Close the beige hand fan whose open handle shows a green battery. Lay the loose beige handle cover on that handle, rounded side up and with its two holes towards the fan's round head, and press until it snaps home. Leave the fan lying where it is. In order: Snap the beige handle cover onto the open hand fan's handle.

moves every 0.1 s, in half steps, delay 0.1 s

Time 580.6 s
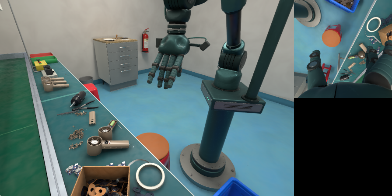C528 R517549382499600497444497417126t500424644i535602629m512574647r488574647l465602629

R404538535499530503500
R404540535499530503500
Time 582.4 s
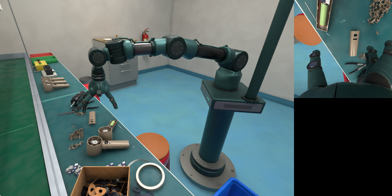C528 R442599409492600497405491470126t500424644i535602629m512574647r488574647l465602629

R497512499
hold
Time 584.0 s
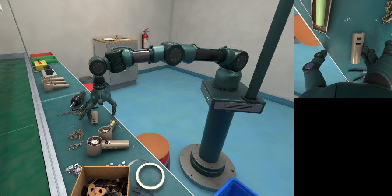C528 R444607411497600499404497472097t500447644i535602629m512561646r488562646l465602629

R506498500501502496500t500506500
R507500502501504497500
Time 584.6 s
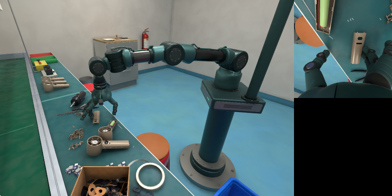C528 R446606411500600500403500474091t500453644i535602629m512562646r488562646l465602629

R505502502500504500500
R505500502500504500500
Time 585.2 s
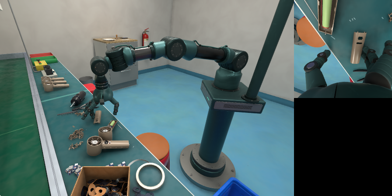C528 R448607411500600500403500477089t500454644i535602629m512562646r488562646l465602629

R503500501500504500500t500494500m500495501r500495501
Rt500497500i500499501m500493501r500493501l500499501
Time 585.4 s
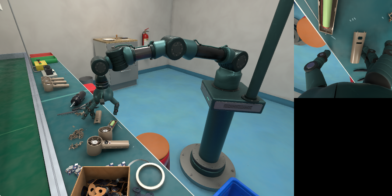C528 R448607411500600500402499478089t500454644i535602629m512561646r488561646l465602629

Rt500496501i500498502m500494501r500494501l500498502
Rt500499501
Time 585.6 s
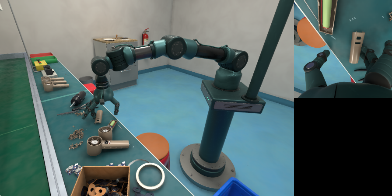C528 R448607411499600500402499479087t500452645i535602630m512557647r488557647l465602630

R500500500500502500500i500498502m500498500r500498500l500498502
Rt500501500i500497503m500498500r500498500l500497503
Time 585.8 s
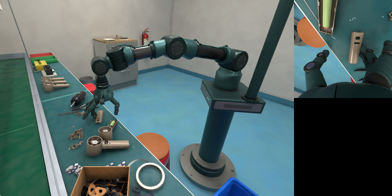C528 R448607411499600500402499479087t500451645i535600631m512556647r488556647l465600631

R503500501i500497503m500498500r500498500l500497503
R501500502500502500500t500503499i500497503m500497500r500497500l500497503
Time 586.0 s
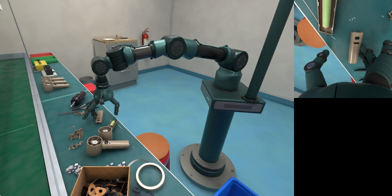C528 R448607411499600500402499479086t500451645i535599632m512555647r488555647l465599632

R491498505500506500500i500497502r500498500l500497502
R482498509500510500500t500503499i500499501m500497500r500497500l500499501
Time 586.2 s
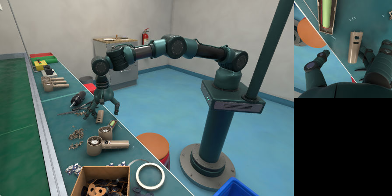C528 R447606412499600500402499481082t500453645i535597634m512553647r488553647l465597634

R480498516500512500500t500495500i500505495m500500499r500500499l500505495
R484498521500514500500t500497500m500497500r500497500
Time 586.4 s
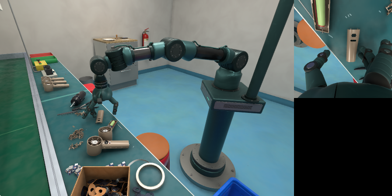C528 R445606413499600500401499485081t500453644i535599633m512552647r488552647l465599633

Rt500501500m500494500r500494500
R498500505t500507500m500491500r500491500
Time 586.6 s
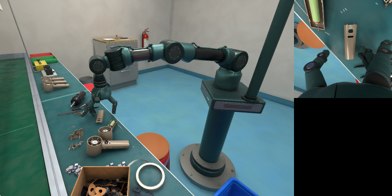C528 R444606415500600500401499489081t500451645i535598633m512550647r488551647l465598633

Rt500509500m500489500r500489500
Rm500489500r500488500
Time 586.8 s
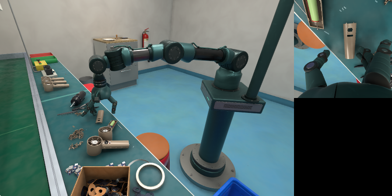C528 R444606415499600500401499489071t500455645i535598633m512544647r488544647l465598633

Rt500506500m500490500r500489500
Rt500505500m500495500r500495500
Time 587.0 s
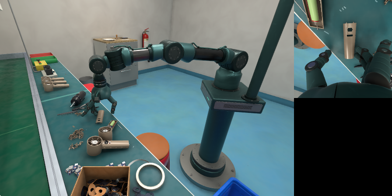C528 R444606415499600500401499489061t500458645i535598633m512538647r488537647l465598633

Rm500496500r500496500
Rt500504500
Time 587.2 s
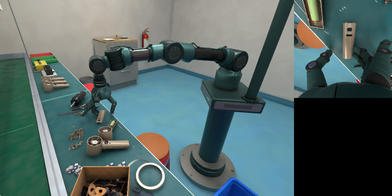C528 R444606415499600500401499489057t500460645i535598633m512536647r488535647l465598633

R500500500500502500500t500513498i500503497m500489498r500489498l500503497
R503500501500506500500t500501500i500505496m500499500r500499500l500505496
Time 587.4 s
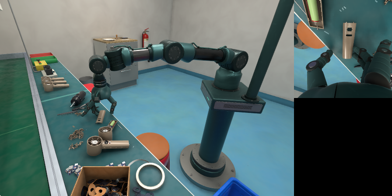C528 R444606415499600500401499490051t500463645i535598633m512533646r488532646l465598633

R506500500500512500500t500501500
R512498498500516500500i500503498l500503498
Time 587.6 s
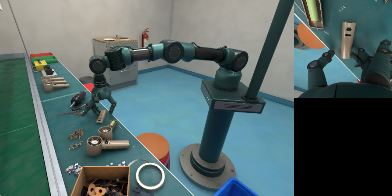C528 R445606415499600500400499494048t500465644i535600632m512532646r488531646l465600632

R513500495500520500500i500503497l500503497
R514500497500522500500
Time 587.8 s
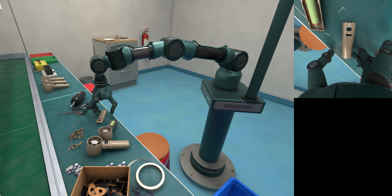C528 R446606415499600500400499501050t500465644i535601631m512533647r488533647l465601631

R514500497500522500500
R511498496500516500500
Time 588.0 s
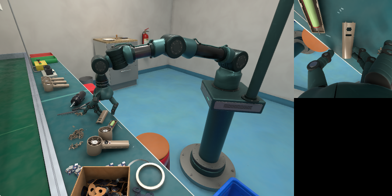C528 R448606414499600500400499509050t500465644i535602629m512533647r488533647l465602629

R505500496500512500500
R493500498501508497500
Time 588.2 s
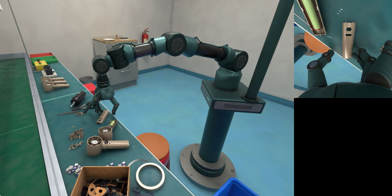C528 R448606414499600500401499514050t500465644i535603629m512533647r488533647l465603629

R483500500501508497500
R479500501
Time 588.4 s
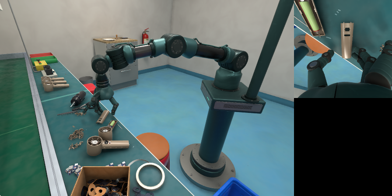C528 R447606414500600500401500516050t500465644i535603629m512533647r488533647l465603629

R483500500
R492500501
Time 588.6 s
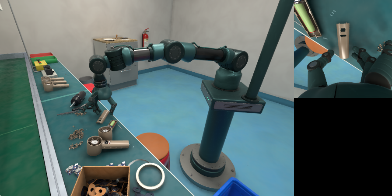C528 R445606414500600500401500517050t500465644i535603629m512533647r488533647l465603629

hold
hold
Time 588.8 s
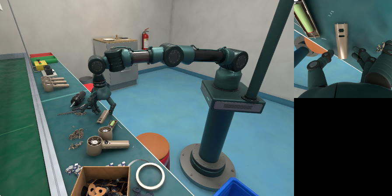C528 R444606414500600500401500517050t500465644i535603629m512533647r488533647l465603629

hold
R500504500t500504500m500496500r500496500
R500506500498498501500t500505500m500495500r500495500
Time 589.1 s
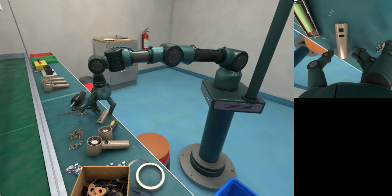C528 R444606414500600500401500517050t500465644i535603629m512533647r488533647l465603629

R500508500t500505500m500495500r500495500
R498508501t500505500m500495500r500495500
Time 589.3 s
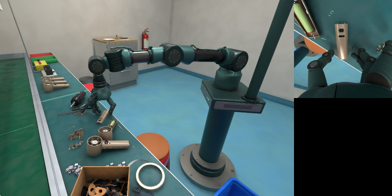C528 R444607414500600500401500516045t500467645i535603629m512530647r488530647l465603629

R500510500500498500500t500505500m500495500r500495500
R500506500t500505500m500495500r500495500
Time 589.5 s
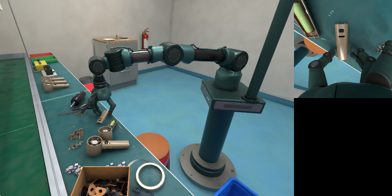C528 R444608414500600500401500516040t500469645i535603629m512528647r488527647l465603629

Rt500506500m500495500r500495500
Rm500495500r500495500
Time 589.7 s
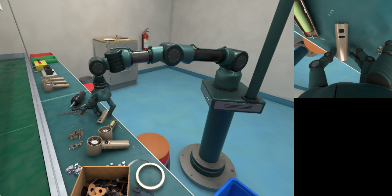C528 R444608414500600500401500515035t500472645i535603629m512525647r488525647l465603629

R500504500t500506500m500495500r500495500
Rt500506500m500495500r500495500
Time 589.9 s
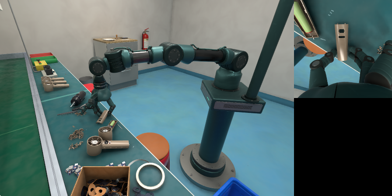C528 R444608414500600500401500515030t500474645i535603629m512522647r488522647l465603629

Rm500495500r500495500
Rt500502499m500499499r500499499
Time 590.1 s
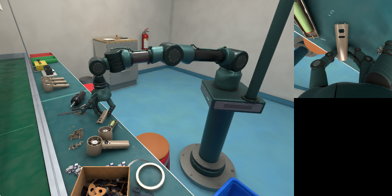C528 R444608414500600500401500515027t500475645i535603629m512520647r488520647l465603629

Rt500510496i500497502m500493497r500493497l500497502
Rt500518493i500494505m500486495r500486495l500494505
Rt500524490i500494505m500482493r500482493l500494505
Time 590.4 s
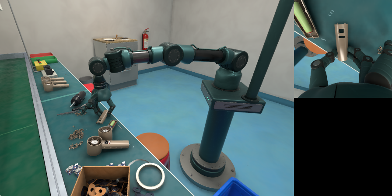C528 R445608414500600500401500515025t500476644i535600631m512519646r488519646l465600631

Ri500494505l500494505
Ri500494505l500494505
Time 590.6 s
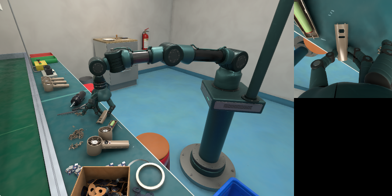C528 R444608414500600500401500515024t500477644i535596634m512518646r488519646l465596634

Ri500493505l500493505
Ri500493504l500493504
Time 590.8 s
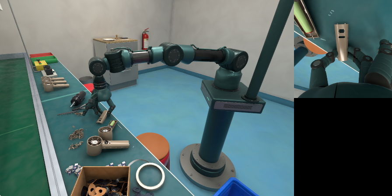C528 R444608414500600500401500515024t500477644i535593637m512518646r488519646l465593637

R500492500i500493504l500493504
R501474497498500501500i500493504l500493504
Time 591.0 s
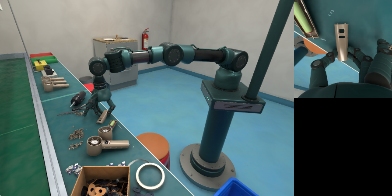C528 R445608414500600500401500515024t500477644i535588640m512518646r488519646l465588640

R507452489492498503500i500493504l500493504
R518438480486496503500i500493504l500493504
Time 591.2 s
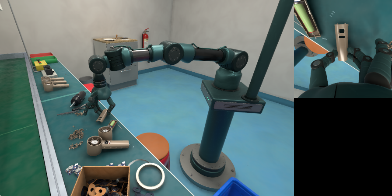C528 R445603413499600498401500515024t500477644i535584642m512518646r488519646l465584642

R534442464480496503500i500493503l500493503
R551462447474496503500
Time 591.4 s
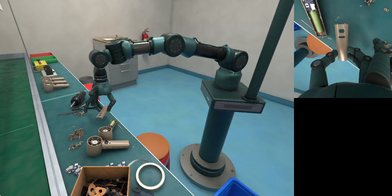C528 R448597410498600491401499513024t500477644i535580644m512518646r488519646l465580644

R557486441474494503500
R552510445477494502500
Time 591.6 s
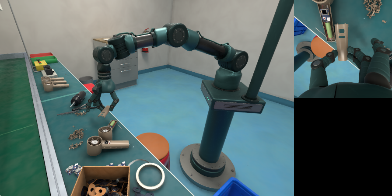C528 R454595403497598482401499511024t500477644i535577645m512518646r488519646l465577645

R538526458485496501500
R525528474492500501500
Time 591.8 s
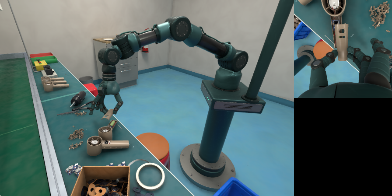C528 R458597398497597476400499510024t500477644i535577645m512518646r488519646l465577645

R513520489496500499500
hold
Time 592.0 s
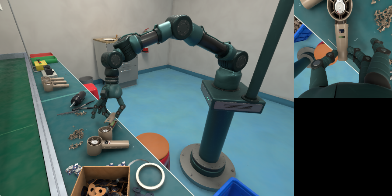C528 R460600397497597475400499510024t500477644i535577645m512518646r488519646l465577645

hold
hold
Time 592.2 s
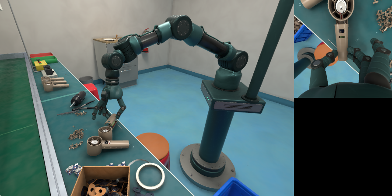C528 R460600397497597474400499510024t500477644i535577645m512518646r488519646l465577645

R498506494
R497514491499500503500
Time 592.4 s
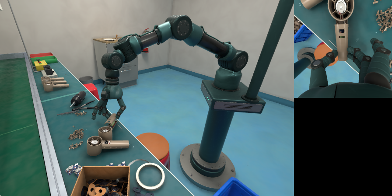C528 R460600396497597474400499510024t500477644i535577645m512518646r488519646l465577645

R498520490
R500520494
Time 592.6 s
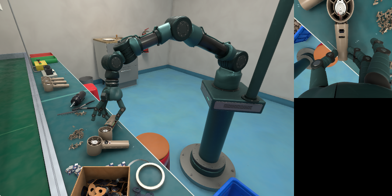C528 R459602395496596474400498510024t500477644i535577645m512518646r488519646l465577645

R500516494
R499510496
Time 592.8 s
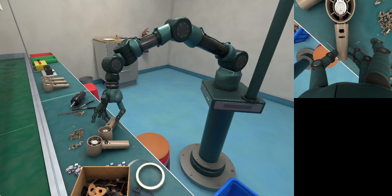C528 R459604395496596474400498510024t500477644i535577645m512518646r488519646l465577645

R499508496
R499510498
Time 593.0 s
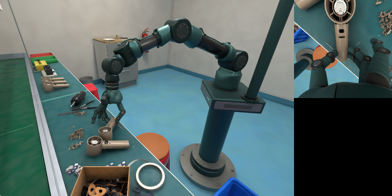C528 R459605394496596474400498510024t500477644i535577645m512518646r488519646l465577645

R501510497
R501512497
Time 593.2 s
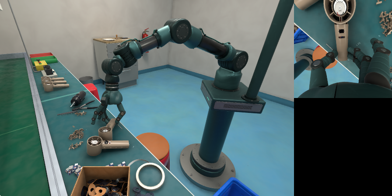C528 R459605394496596474401498510024t500477644i535577645m512519646r488519646l465577645

R501514497
R501518497
R501522496
R501526496
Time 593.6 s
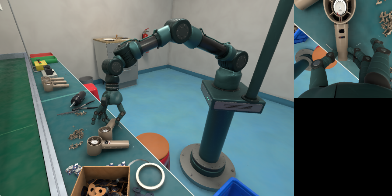C528 R459606394495596473401498510023t500477644i535577645m512518646r488519646l465577645

R502530495
R502532495
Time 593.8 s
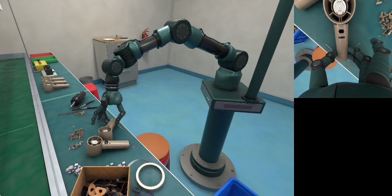C528 R459606394495596473401498510023t500477643i535577645m512518645r488519645l465577645

R502532495
hold
R503524497
R503516497
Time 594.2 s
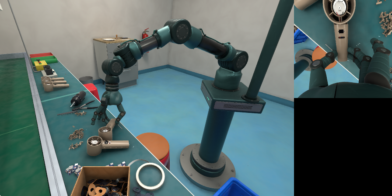C528 R459606394495596473401498510023t500477643i535577645m512518645r488518645l465577645

R502508499
R502504499
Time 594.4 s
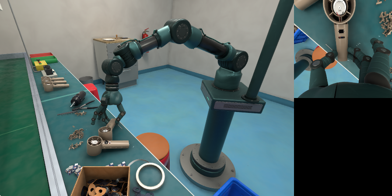C528 R459606394496596474400498510024t500477643i535577645m512518645r488519645l465577645

R502504499
R502504499
hold
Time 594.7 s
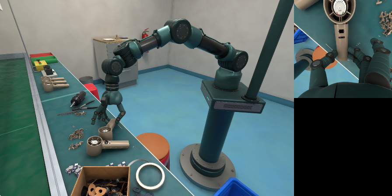C528 R459605394496596474401498510023t500477643i535577645m512518646r488519646l465577645

hold
R500500500
hold
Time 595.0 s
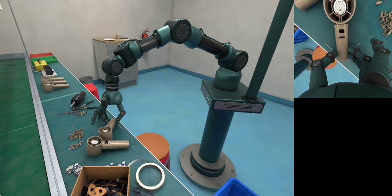C528 R459605394496596474400498510024t500477643i535577645m512518646r488519646l465577645

hold
hold
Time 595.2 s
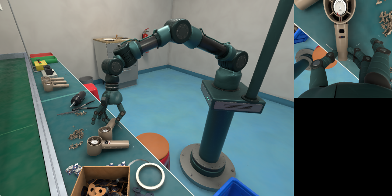C528 R459605394496596474400498510024t500477643i535577645m512518646r488519646l465577645

Rt500513496m500489497r500489497
R502502499t500502500m500498500r500498500
R502504499t500499500m500501500r500501500
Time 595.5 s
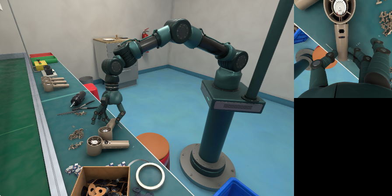C528 R459605394496596474400498510024t500477643i535577645m512519646r488519646l465577645

hold
Rt500499499m500500499r500500499
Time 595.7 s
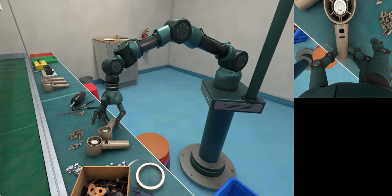C528 R459605394496596474401498510027t500476644i535577645m512520646r488521646l465577645

Rt500499500m500501500r500501500
Rt500498500i500502499m500502500r500502500l500502499
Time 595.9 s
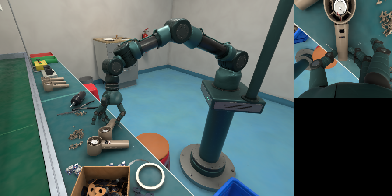C528 R459606394496596474401498510028t500475643i535577645m512521646r488521646l465577645

hold
R500500500
